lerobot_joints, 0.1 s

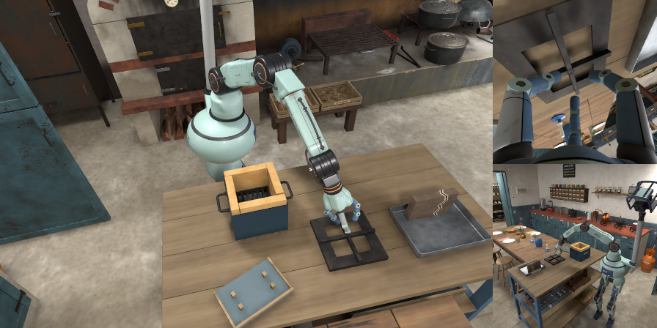R joints 69 55 72 29 31 -45, 284 -659 89, 29 -30 -91, 64 -64 42, 49, tips 0 -33 146, 28 16 147, -28 16 147. Torso joints 307. Base. Camera -92 -1233 1006, 7 72 -69, 98 -18 -8
{"j1.pos": 68.9, "j2.pos": 54.9, "j3.pos": 72.5, "j4.pos": 28.7, "j5.pos": 30.5, "j6.pos": -45.0, "grip.pos": 35, "thumb_x.pos": 0.0, "thumb_y.pos": -32.6, "thumb_z.pos": 146.4, "index_x.pos": 28.3, "index_y.pos": 16.4, "index_z.pos": 146.9, "middle_x.pos": -28.3, "middle_y.pos": 16.4, "middle_z.pos": 146.8, "t1.pos": 306.6, "forward.pos": 0.0, "left.pos": 0.0, "turn_left.pos": 0.0}

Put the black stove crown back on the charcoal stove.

{"j1.pos": 68.9, "j2.pos": 55.3, "j3.pos": 72.3, "j4.pos": 28.9, "j5.pos": 30.4, "j6.pos": -45.2, "grip.pos": 35, "thumb_x.pos": 0.0, "thumb_y.pos": -32.8, "thumb_z.pos": 146.4, "index_x.pos": 28.7, "index_y.pos": 16.5, "index_z.pos": 147.0, "middle_x.pos": -28.7, "middle_y.pos": 16.5, "middle_z.pos": 146.9, "t1.pos": 306.6, "forward.pos": 0.0, "left.pos": 0.0, "turn_left.pos": 0.0}
